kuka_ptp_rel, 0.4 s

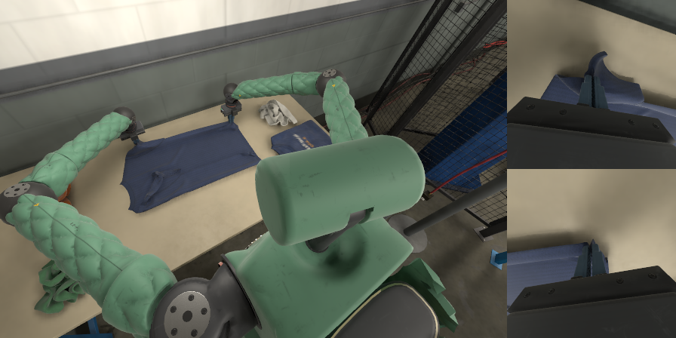R joints 90 40 -116 77 -86 63 -143, 911 -330 852, 3 0 -100, 0 -100 0, 5. L joints 83 31 -100 74 77 -64 47, 986 186 888, 24 0 -97, 0 -100 0, 3. Torso joints 751. Base. Camera 44 193 1828, 43 -38 -82, -55 -83 9

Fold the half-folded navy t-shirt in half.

R: PTP_REL {A1 2.72, A2 3.81, A3 -1.66, A4 8.61, A5 -6.84, A6 -4.29, A7 7.20}
R: GRIP(6.0)
L: PTP_REL {A1 2.05, A2 4.77, A3 -0.59, A4 10.53, A5 -5.38, A6 0.26, A7 7.25}
L: GRIP(0.3)
SET_torso({t1 2.5})
